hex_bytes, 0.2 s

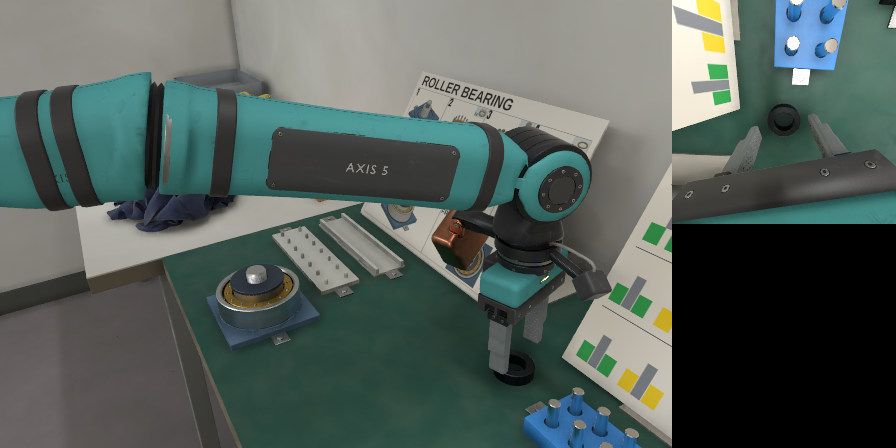R 191 443 518, 0 100 0, -73 0 -68, 66. Camera 486, -3 45 89, 100 6 0

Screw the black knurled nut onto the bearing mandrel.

7FB8018258008007FF65D
